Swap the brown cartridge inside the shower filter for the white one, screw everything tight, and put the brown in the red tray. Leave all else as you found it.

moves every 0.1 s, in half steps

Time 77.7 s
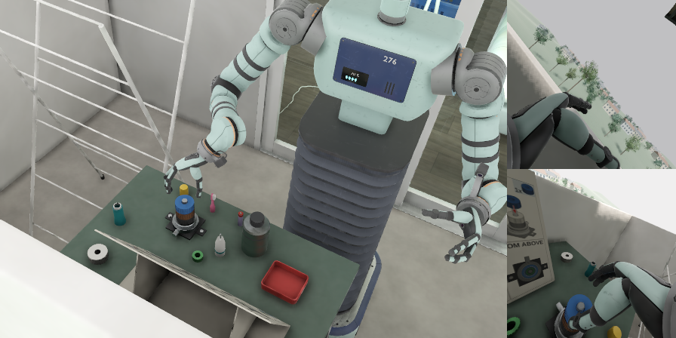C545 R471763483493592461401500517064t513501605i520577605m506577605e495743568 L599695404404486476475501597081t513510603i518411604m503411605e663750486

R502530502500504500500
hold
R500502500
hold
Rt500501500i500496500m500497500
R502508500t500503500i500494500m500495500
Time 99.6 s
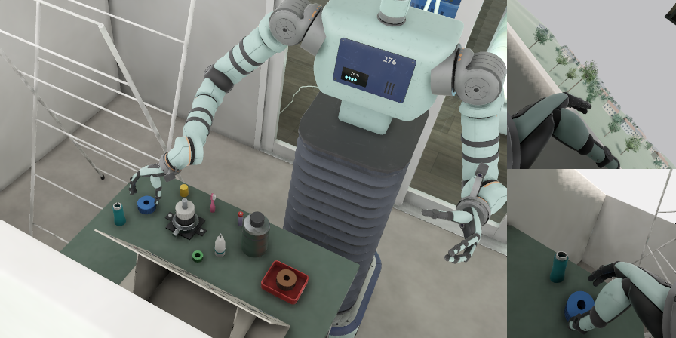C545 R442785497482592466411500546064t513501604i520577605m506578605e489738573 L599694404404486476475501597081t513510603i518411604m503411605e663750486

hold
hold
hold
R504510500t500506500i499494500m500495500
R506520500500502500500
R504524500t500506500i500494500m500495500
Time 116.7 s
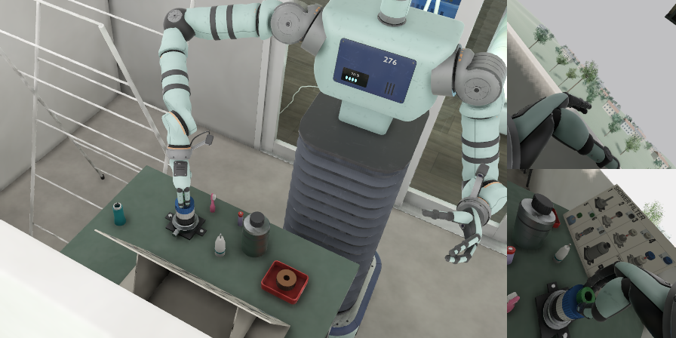C545 R471768482500600501496501400020t512521604i520554605m506554605e462694572 L599694404404486476475501597081t513510603i518411604m503411605e663750486

R500504504500584500500
R500504504498592502500
R500504504498598502500t502516496m499490496
R500504502500598502500
R500504502500598502500
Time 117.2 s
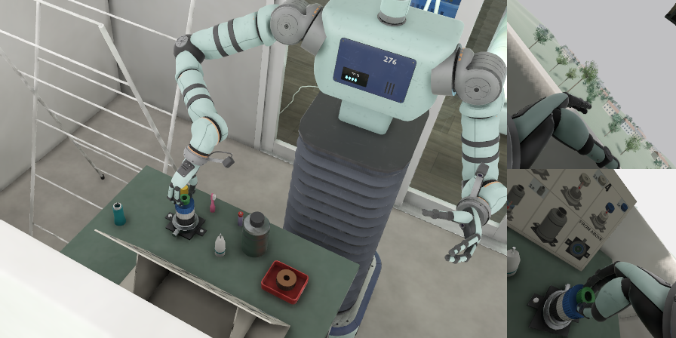C545 R471768483501600500420500440020t513521604i520554605m505554605e469713570 L599694404404486476475501597081t513510603i518411604m503411605e663750486

R500502502500598502500
R502502502500592502500
R502502502502580502500
R502502502502550502500
hold
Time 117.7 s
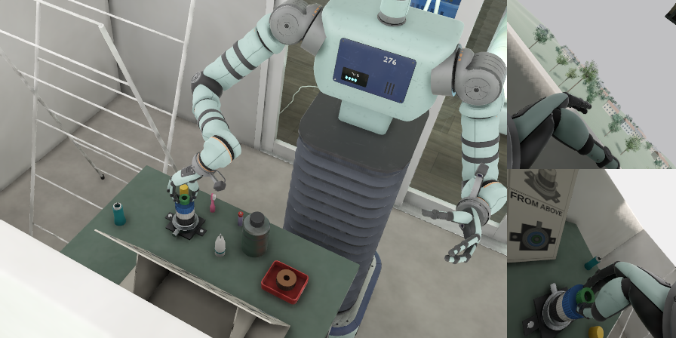C545 R470768483500600500400500503020t513521605i520553605m505553605e481732556 L599695404404486476475501597081t513510603i518411604m503411605e663750486

hold
hold
Rt501514497i499493498m500493498
R502502500500498500500t500505499i500497499m500497499
R502502500500490500500t500499500i500501500m500501500
R502502502500480500500t500499500
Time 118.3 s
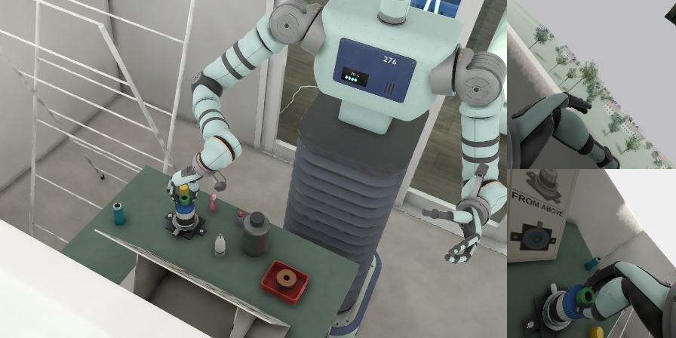C545 R470768483499600500400499499022t513520605i521554605m505554605e481732556 L599694404404486476475501597081t513510603i518411604m503411605e663750486

R500502502500460500500t500498500i499502500m500502500
R500502500500436498500t500497500i500502500m500502500
R500500500500416498500t500495500i500506500m500506500
R500498502500402500500t500494500i500508500m500508500e449410562
R500498502498394498500t500497500
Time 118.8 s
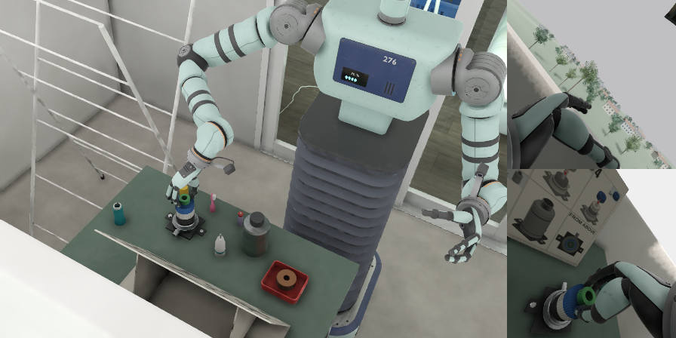C545 R471769483499600501421500439033t513515605i520561606m505560605e470715568 L599694404404486476475501597081t513510603i518411604m503411605e663750486

R502498502500392496500
R502498502500394498500t500501500
R500500500498396498500e474412495
R498498500498406498500
R494496500498422498500
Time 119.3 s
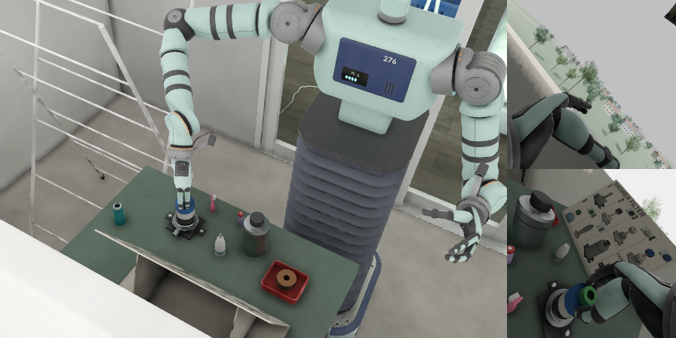C545 R471769483499600501508501400037t513514605i520564606m505564605e462693571 L599694405404486476475501597081t513510603i518411604m503411605e663750486

R494498500500424498500
R498498498500410498500
R502496498500398496500
R504496498500394496500
R504498498500394498500
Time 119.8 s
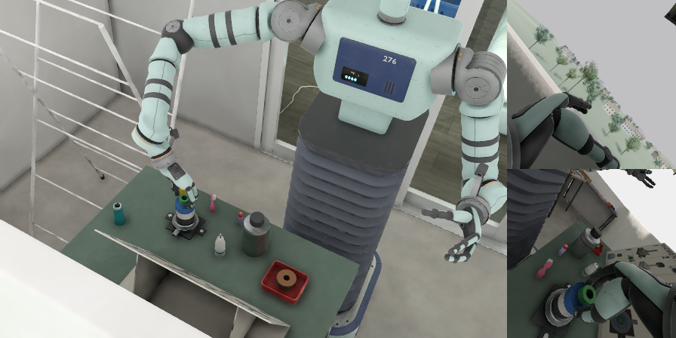C545 R470768483499600500582501442037t513514605i520564606m505564605e462698560 L599694405404486476475501597081t513510603i518411604m503411605e663750486

R502500498500394500500
R502498498502396500500
R502498500502406500500
R502498500502424502500
R502498500502460502500
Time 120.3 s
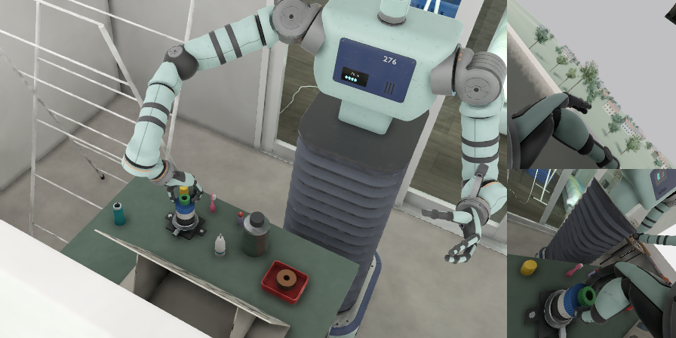C545 R470768483500600499596500528037t513514605i520564606m505564605e466703540 L599695404404486475475501597081t513510603i518411604m503411605e663750486

R502498500502488500500
hold
hold
hold
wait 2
R502502502
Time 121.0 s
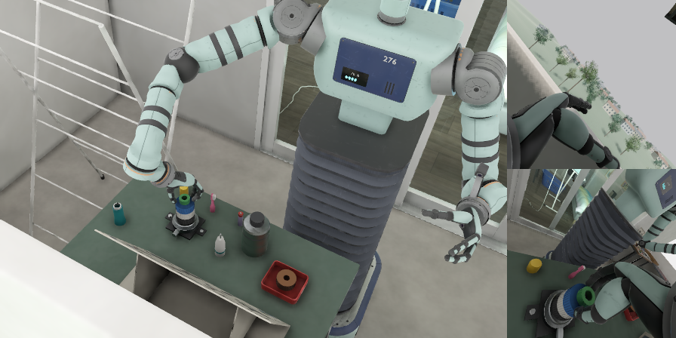C545 R471768483500600500594500533037t513514605i520564606m505564605e466703538 L599695404404486476475501597081t513510603i518411604m503411605e663750486

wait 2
Rt500502500i500498500m500499500
Rt500506500i500494500m500495500
R502500502500502502500
Rt500505500i500494500m500495500
R500500500500502500500t500505500i500494500m500495500
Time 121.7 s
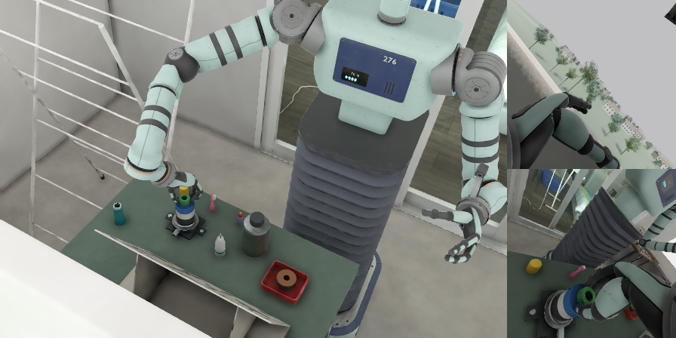C545 R471768483499600500595501532027t513520605i520558606m505559605e466703539 L599694404404486476475501597081t513510603i518411604m503411605e663750486

R500500500500504500500t500505500i500494500m500495500
R502500502500506500500t500501500i500499500m500497500
R500500502500514500500t500506498i499496498m500497498
R500500500500536500500t501513496i499493497m500495497
R500500500498558500500t502518495i499491498m500493497
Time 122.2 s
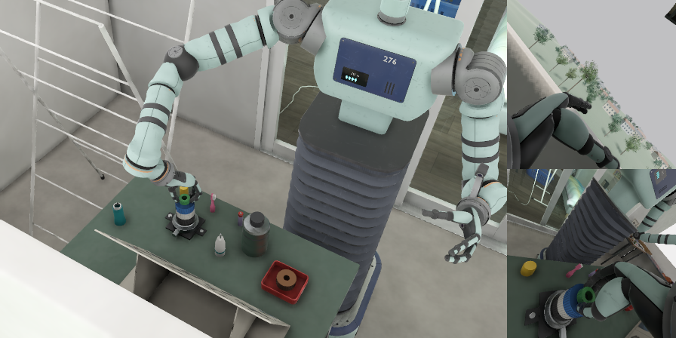C545 R471768483499600500599501517022t513522604i520556605m505557605e465703542 L599695404404486476475501597081t513510603i518411604m503411605e663750486

R500500502498580500500t502516495i499491498
R502500502500598500500i498491498m499492498e484484581
R500500502498606500500m499492497
R500500502498606500500
R498500500498606500500
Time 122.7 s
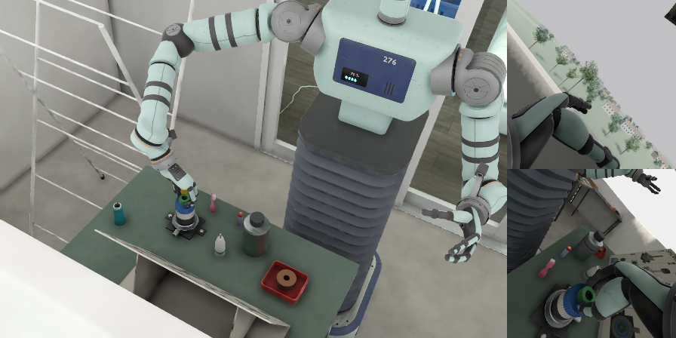C545 R471768483499600501574501433021t513523604i520556606m505557605e462698563 L599694405404486476475501597081t513510603i518411604m503411605e663750486

R498500502498606502500
R500500502498592500500
R502500500496576498500
R504500500498572500500e511532531
R502500500500586500500e523576533
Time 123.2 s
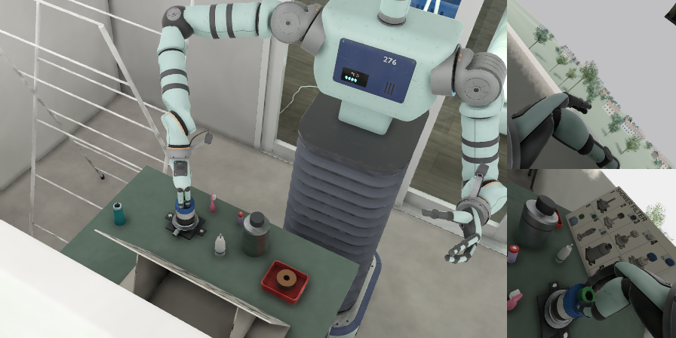C545 R471768483500600501499501400021t513523604i520556606m505557605e462694572 L599694404404486476475501597081t513510603i518411604m503411605e663750486

R498500502500602502500
R498498500498608504500
R500500500498608502500
R498500500500608502500
R498498500502606502500
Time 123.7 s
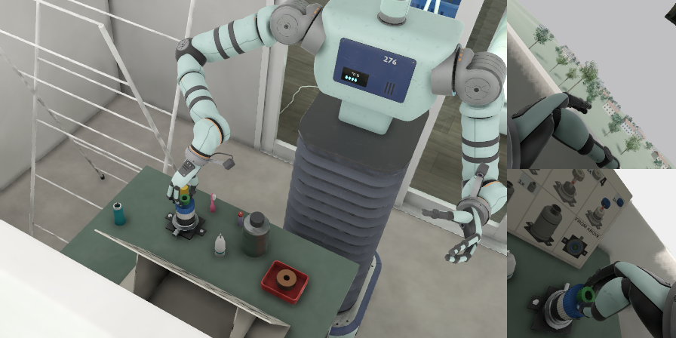C545 R471768483501600499415501447021t514522604i520555606m505556605e471718568 L599694404404486476475501597081t513510603i518411604m503411605e663750486

R500498500502596504500
R500498500502580504500t500517495m500495498
R500498500502546502500
hold
hold
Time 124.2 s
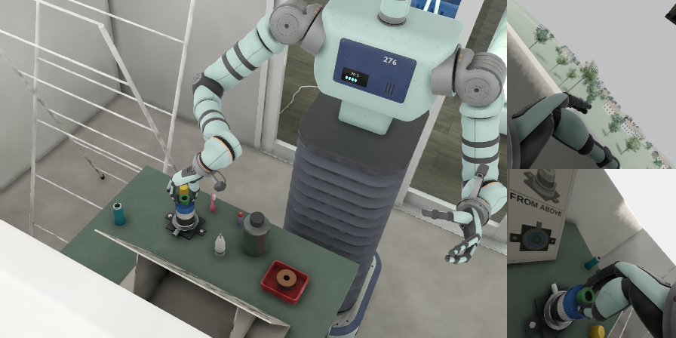C545 R471768483500600499400500503021t512522604i520555605m505556605e482733556 L599695404404486476475501597081t513510603i518411604m503411605e663750486

R500498502502500500500
hold
hold
Rt502513497i499494498m500495499
R500498502502496500500t501504499i500498499m500498499
R500498502502490500500t500499500i500501500m500501500
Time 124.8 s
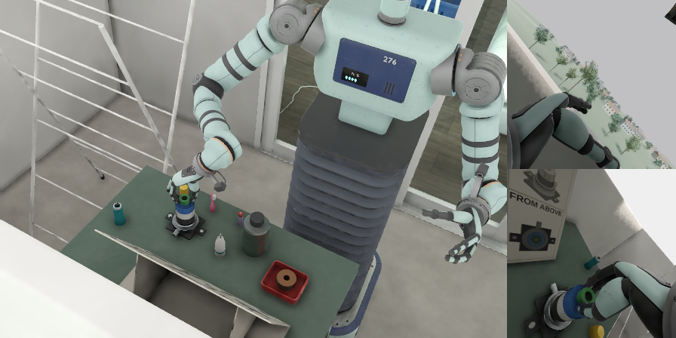C545 R471768483500600500400500503022t512521604i520555605m505556605e482733556 L599695404404486476475501597081t513510603i518411604m503411605e663750486

R500500502500480500500t500499500i500502500
R502500502500458500500t500499500i500502500m500502500
R502500502500434500500t500499500i500503500m500503500e448436548
R500502504502414498500t500495500i500507500m500506500
R500502504502400498500t500494500i500507500
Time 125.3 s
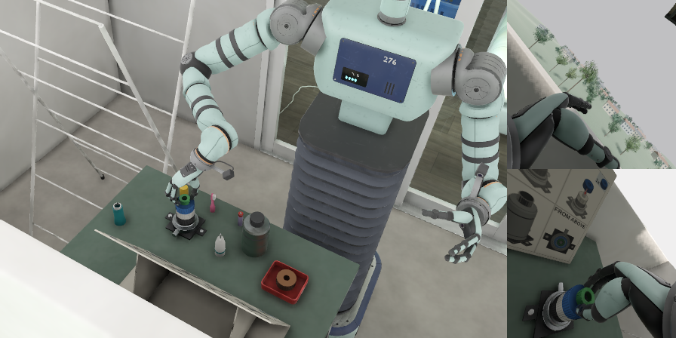C545 R471768483499600500410499456029t512518605i520559605m505560605e472720565 L599695404404486476475501597081t513510603i518411604m503411605e663750486

R502500502500394498500t500496500m500504500
R502500502500392498500
R502500502500392496500
R502500502500394496500m501501500e470404489
R500500502498408498500
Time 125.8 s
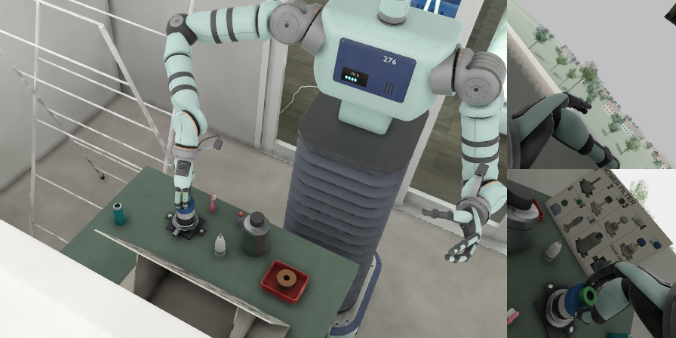C545 R472769483499600502491502400037t512514605i520564605m505564605e463696572 L599694405404486476475501597081t513510603i518411604m503411605e663750486

R494498500498420498500
R494498500500422500500e497500478
R498498498500410498500
R502498500500398496500
R504498498498394496500
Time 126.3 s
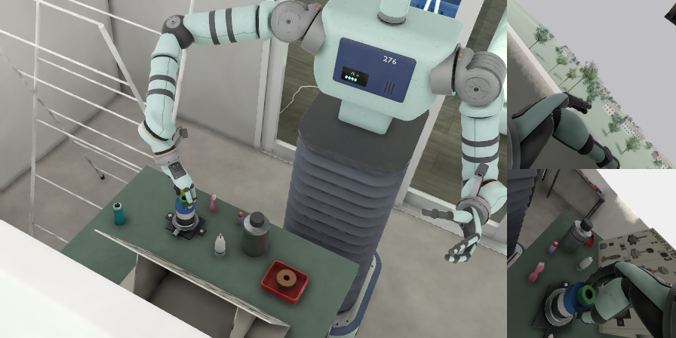C545 R470768483499600500568501427038t512514605i520564605m506564605e462697564 L599694405404486476475501597081t513510603i518411604m503411605e663750486

R504500498500394498500
R502500498502394500500
R502500500502396500500
R502498500502406500500
R502498500502426502500
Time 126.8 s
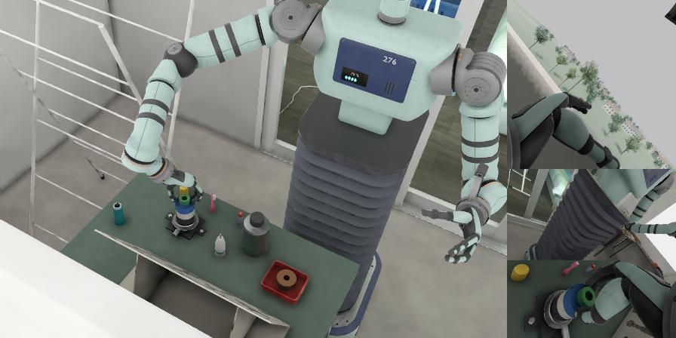C545 R471768483501600499599499516038t512514605i520564605m506564605e465703543 L599695404404486475475501597081t513510603i518411604m503411605e663750486

R500500500502460502500
R500500500502488502500
R502500502
hold
hold
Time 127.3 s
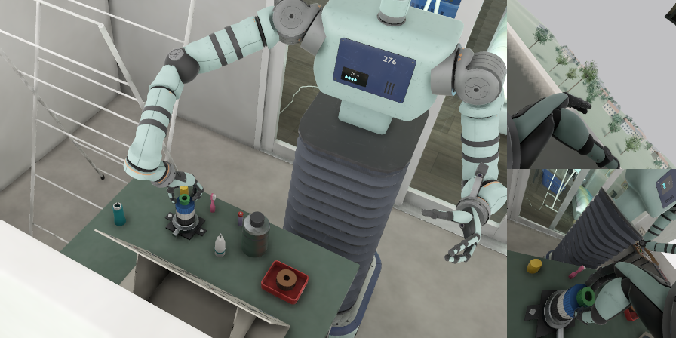C545 R471768483500600500594500533038t512514605i520564605m506564605e466703539 L599694404404486476475501597081t513510603i518411604m503411605e663750486

Rt501504500i500496500m500497500
Rt501505500i500495500m500496500
R500500500500502500500t500505500i500495500m500496500
Rt500505500i500495500m500496500
R502500502500502500500t500504500i500495500m500496500
R502502502500504500500t500504500i500495500m500496500
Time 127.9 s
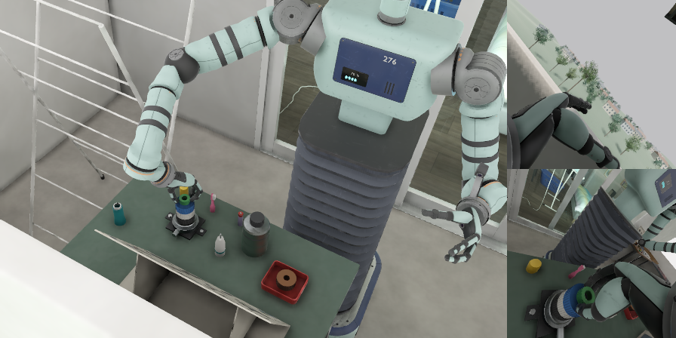C545 R471768483500600500595500532025t513520605i520558605m506559605e466703539 L599695404404486476475501597081t513510603i518411604m503411605e663750486

R500502500500506500500t500505500i499500500m500496500
R500500500500514500500t500502499i499498499m500499500
R500500502500536500500t501508498i499494499m499497499e491492526
R500502502500558500500t501513496i499491498m499494498
R502502502498580500500t501514496
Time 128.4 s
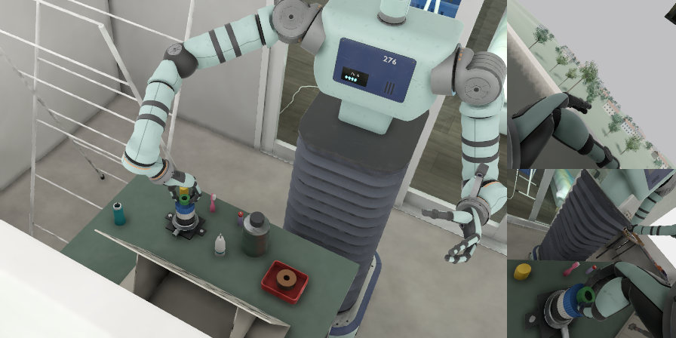C545 R471768483500600501600500505021t512523604i520556606m505557605e465702544 L599694404404486476475501597081t513510603i518411604m503411605e663750486

R502500502498598500500t502515495i498491497m500493497
R500500502498606500500t502515496
R500500500498608500500m500494498
R500502500498608502500e491456566
R498502502498604502500
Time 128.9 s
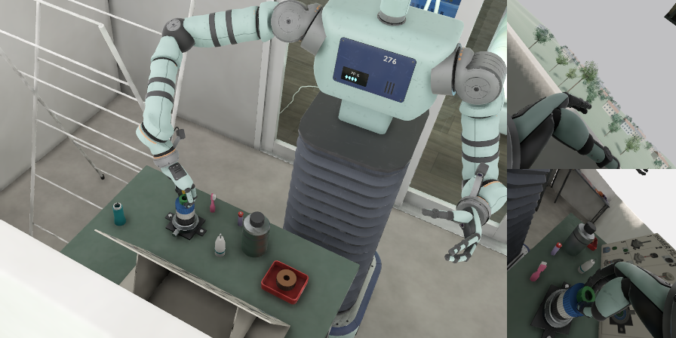C545 R471768483499600501558502419021t513523604i520556605m505556605e462696566 L599694405404486476475501597081t513510603i518411604m503411605e663750486

R498500502498592500500
R502502500498578498500e503494524
R504502500498576498500e514546535
R502502500498590500500
R500502500498602502500e527588513
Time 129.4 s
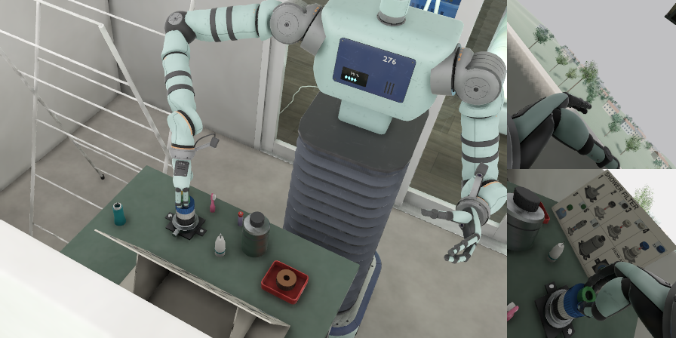C545 R471768483501600501479501402021t512523604i520556605m505556605e464699573 L599695405404486476475501597081t513510603i518411604m503411605e663750486

R500500500498608504500
R498500500500610504500
R498500500500608502500
R500500500500604502500t500515496i499491498m500495498
R500500500502594504500
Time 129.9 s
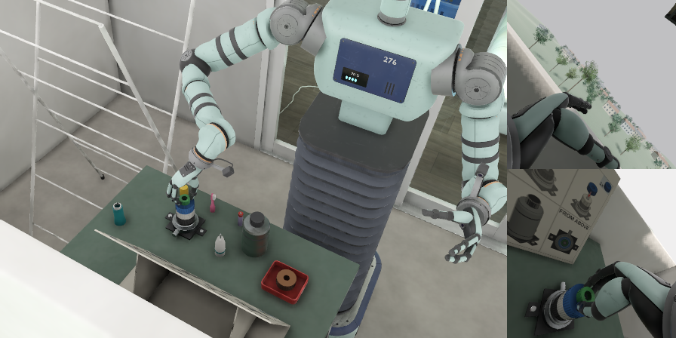C545 R471768483501600499405501467021t513522604i520556605m505556605e474724564 L599694404404486476475501597081t513510603i518411604m503411605e663750486

R500500500502576504500
R500500500502542502500
hold
Rt502513496i499494498m500496498
Rt502512497i499495499m500497499
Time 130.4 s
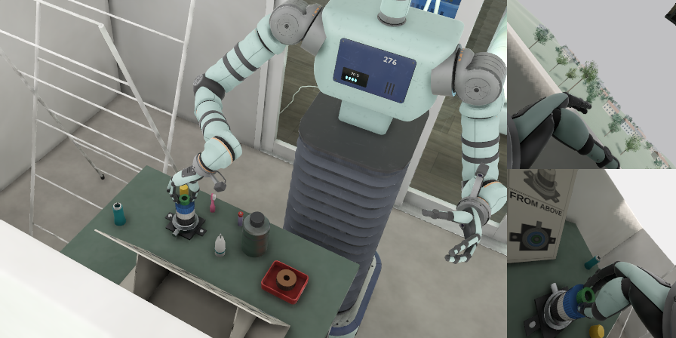C545 R471768483500600500400500503021t511522604i520555605m505556605e483734556 L599694404404486476475501597081t513510603i518411604m503411605e663750486

Rt501509498i499496499
Rt500503500i500499500m500499500
R500500502500496500500t500499500i500501500m500501500
R500500502500490500500t500499500
R500500502500478500500t500499500i500502500m500502500
R500502502500456500500t500498500i500503500m500503500e458454532
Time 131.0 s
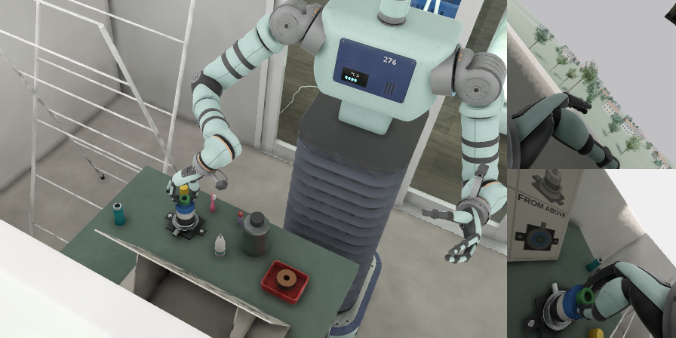C545 R471768483499600500400499494025t511519605i521556605m505557605e480732558 L599695404404486476475501597081t513510603i518411604m503411605e663750486

R500502502500434500500t500494500i500507500m500507500
R500500502500414498500t501493499i500507500
R502500502500400498500t501495499
R502500502500394498500t501499500
R502500502500392498500
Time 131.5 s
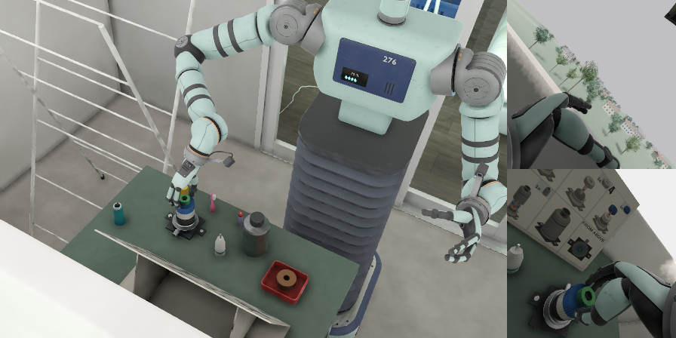C545 R471769483499600501436500423038t512513604i521564606m505564605e468711572 L599694405404486476475501597081t513510603i518411604m503411605e663750486

R502500502500392498500
R502500502500394498500e470406489
R498498502498408498500
R494498500498422498500
R496498500500422498500
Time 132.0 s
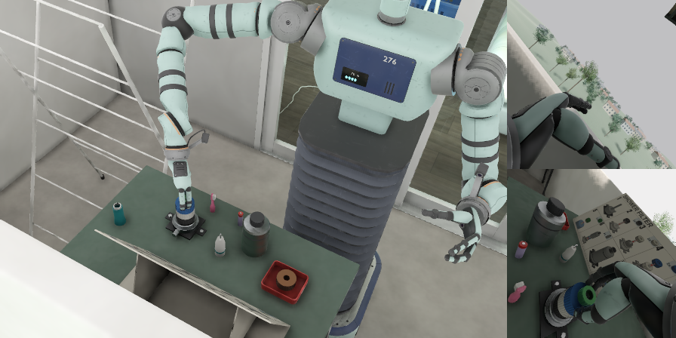C545 R471769483499600501523501403038t512514605i521564606m505564605e462692569 L599695404404486476475501597081t513510603i518411604m503411605e663750486

R498498500500408498500
R502498498500398496500
R504498498500394496500
R504500498500392498500
R504500498500392498500
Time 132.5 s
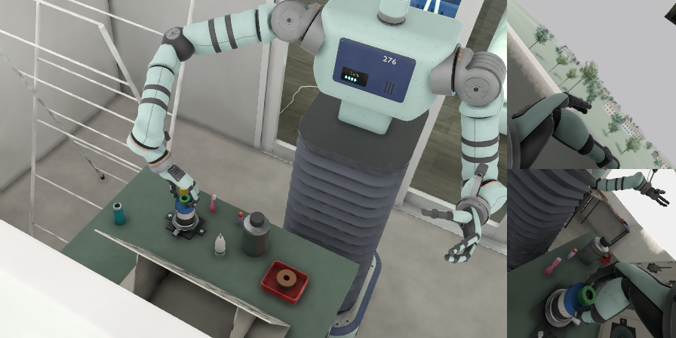C545 R470769483499600500592501462038t512514605i521565606m505564605e463701555 L599694404404486475475501597081t513510603i518411604m503411605e663750486

R502498498500398500500
R502498500502408500500
R502500500502428500500
R502500500502462502500
hold
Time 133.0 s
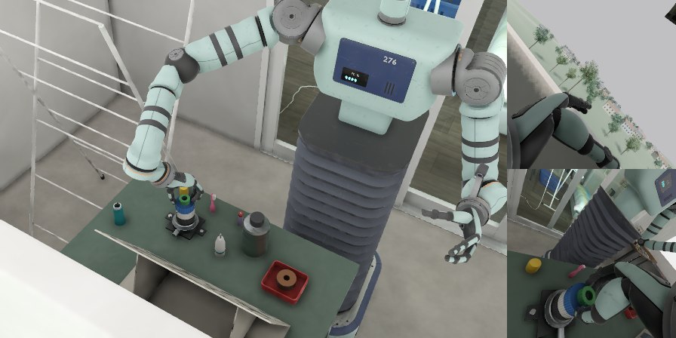C545 R470768483500600500595500532038t512514605i521565606m505564605e466703539 L599695404404486476475501597081t513510603i518411604m503411605e663750486

R502500502500498500500
hold
hold
Rt500505500i499495500m500496501
R502500500500502500500t500506500i499494500
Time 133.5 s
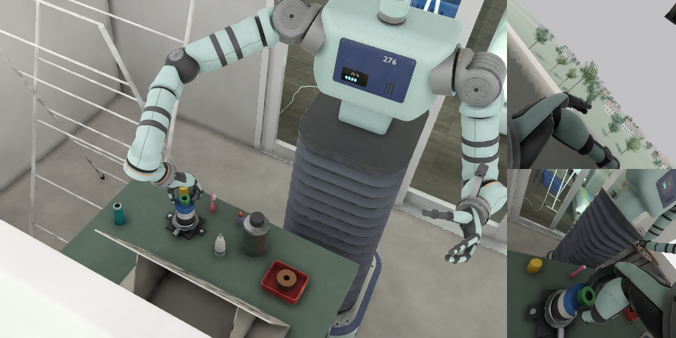C545 R471768483500600500594500533034t513516605i520562606m505562605e466703538 L599695404404486476475501597081t513510603i518411604m503411605e663750486

Rt500506500i500494500m500495500
Rt500505500i500494500m500494500
R502500502500502500500t500505500i500494500m500494500
R502500502500504500500t500505500i500498500m500495500
R500500502500508500500t500504499i500497499m500499499
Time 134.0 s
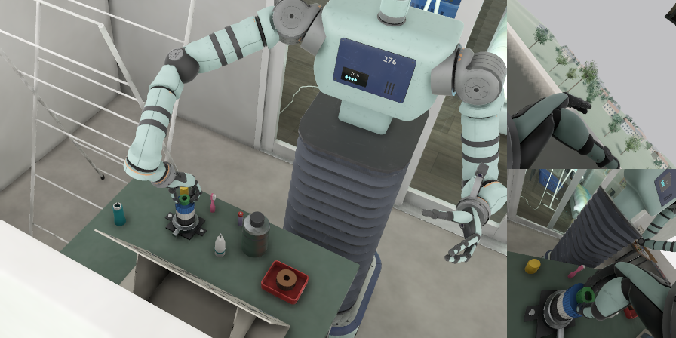C545 R471768483500600500595500530023t512521605i520557606m505557606e466703539 L599694404404486476475501597081t513510603i518411604m503411605e663750486

R500502502500514500500t501510497i499495498m500496498
R500502500500534500500t502516495i499492498m500493497
R500500500500558500500t502516495i499492498m500492497
R502500502498582500500t502516495i499491498m500491497
R502500502498598500500e484484585
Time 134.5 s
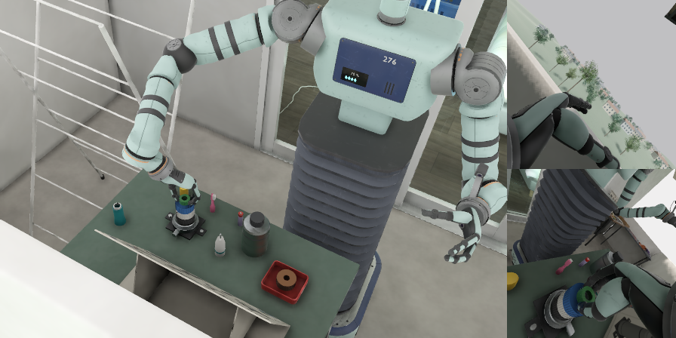C545 R471769483500600500597500477021t512523604i521555605m505556605e464703549 L599694404404486476475501597081t513510603i518411604m503411605e663750486

R500500502498604500500m500492497
R500500502498606500500
R500502502500608502500
R500502502500604502500
R500500502498592500500
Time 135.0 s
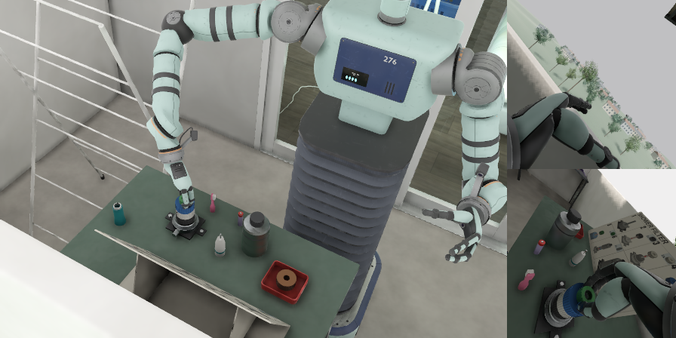C545 R471769483499600502533502406020t512523604i521556606m506556605e462694568 L599694405404486476475501597081t513510603i518411604m503411605e663750486

R504502502496578498500e501488522
R504502500498574500500e514544535
R504502500500588500500
R500502502498604502500t505516495
R500500500498608504500
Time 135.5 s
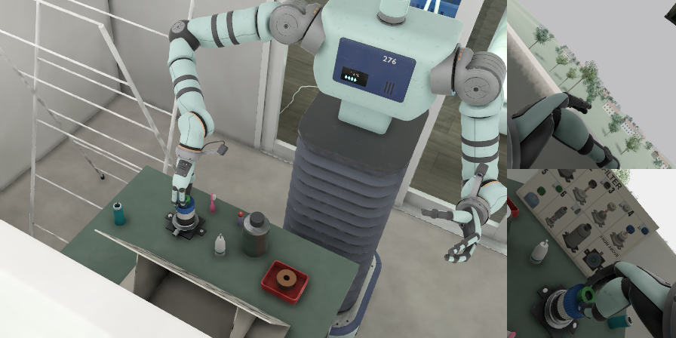C545 R471769483501600500450501413020t512523604i521555606m506556605e466704574 L599694405404486476475501597081t513510603i518411604m503411605e663750486

R500500500500608504500
R500500500500608502500
R500500500502604502500
R500500498502594502500
R502500498502578504500
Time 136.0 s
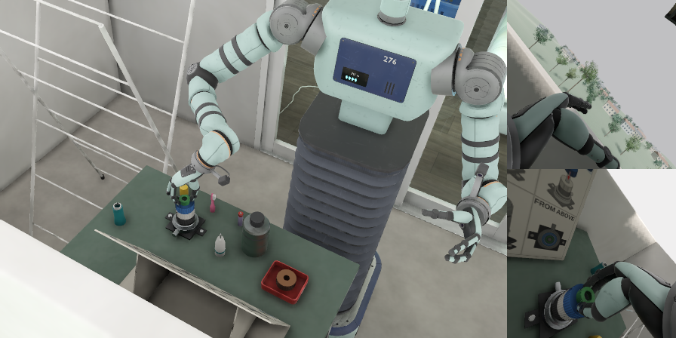C545 R471769483501600499400501491021t513522604i521555605m506555605e478728561 L599694404404486476475501597081t513510603i518411604m503411605e663750486

R502500500504544502500
hold
R500500500502500502500
hold
hold
Rt503512497i498494498m499495498
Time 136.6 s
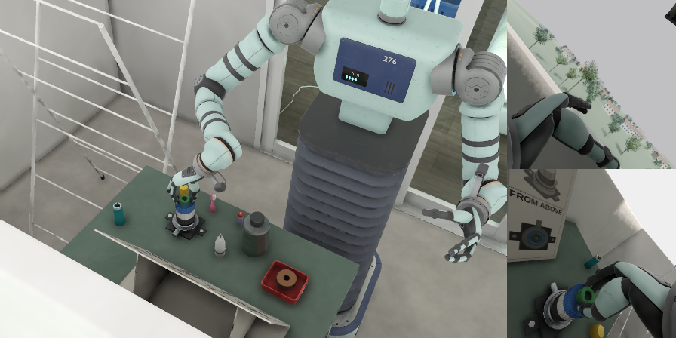C545 R471769483500600500400500503020t513522604i521555605m506555605e483734556 L599694405404486476475501597081t513510603i518411604m503411605e663750486

R500500500500498500500t501504500i499498500m500499500
R500500500500490500500t500499500i500501500m500501500
R500500500500480500500t500499500i501501500m501501500
R500500500500460500500t500499500i500502500m500502500
R500500502500436500500t500498500i500503500m500502500
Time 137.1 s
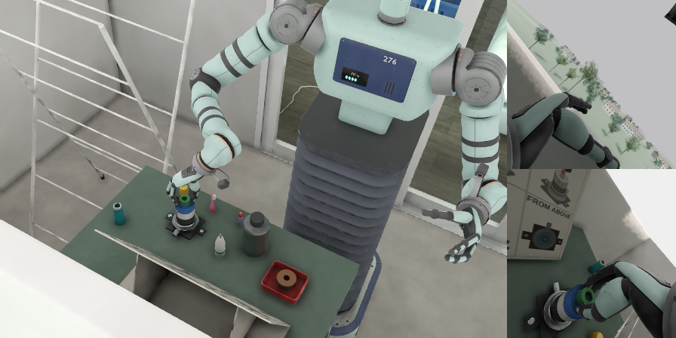C545 R471769482499600500401499485025t513519604i521556606m506557605e479729559 L599695404404486476475501597081t513510603i518411604m503411605e663750486

R500500502500414498500t500494500i500508500m500506500
R500502502500400498500t500493500i500507500m500506500
R502502504500396498500t500496500i499505500
R502500502500394498500t500499500e462406538
R502500502500394498500t500501500
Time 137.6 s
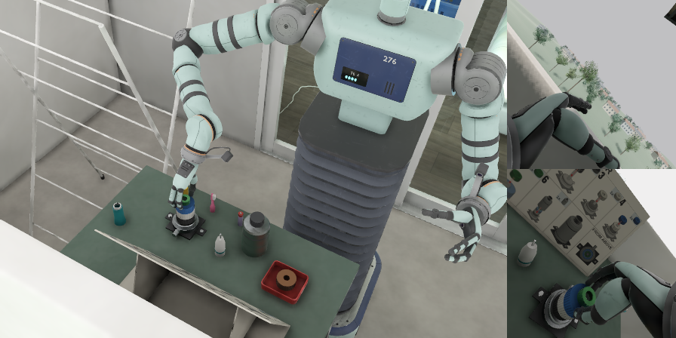C545 R471769483499600501452501412038t513513605i520564606m505563605e466707573 L599694405404486476475501597081t513510603i518411604m503411605e663750486

R500500502500398498500m500501500
R498500502498410496500
R496500502498422496500m500502501
R494500500500422500500
R498500500500412500500
